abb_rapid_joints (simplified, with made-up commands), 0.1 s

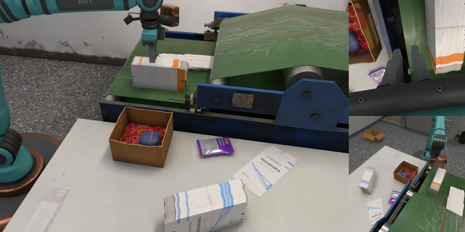R joints -22 9 81 0 90 12, 696 262 187, 0 0 -100, -18 98 0, 16. Camera 1046 -628 732, -22 72 -66, 96 28 -1
MoveAbsJ [-22.4,8.8,81.4,0.1,89.7,12.3], v10, fine, tool0;
g_MoveTo 16.4;

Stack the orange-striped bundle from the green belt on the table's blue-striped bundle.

MoveAbsJ [-24.8,9.8,80.5,0.0,89.5,15.5], v100, fine, tool0;
g_MoveTo 45.3;
